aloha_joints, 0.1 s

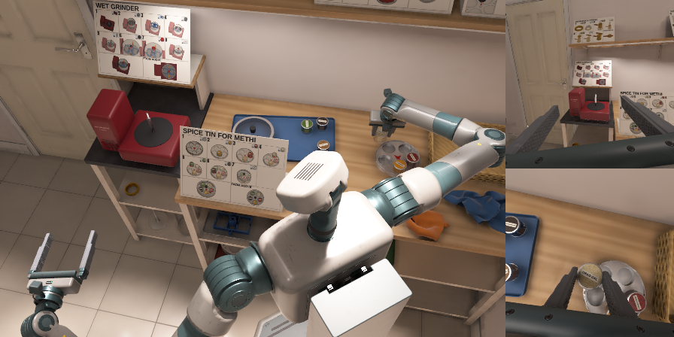R joints 14 79 -25 109 -120 74 63, 510 -603 122, 27 -19 -94, -58 -81 0, 51. L joints -17 44 62 111 -67 68 -35, 451 579 404, 87 -48 -7, -47 -87 12, 128. Torso joints 779. Base. Camera -349 321 1526, 55 -22 -81, -45 -89 -6
[-0.300, 0.770, 1.084, 1.934, -1.165, 1.195, -0.618, 1.00, 0.247, 1.386, -0.437, 1.910, -2.103, 1.296, 1.097, 0.40, 0.779, 0.000, 0.000, 0.000]

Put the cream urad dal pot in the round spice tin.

[-0.300, 0.771, 1.083, 1.934, -1.166, 1.195, -0.618, 1.00, 0.068, 1.606, -0.474, 1.857, -1.997, 1.009, 1.147, 0.31, 0.779, 0.000, 0.000, 0.000]
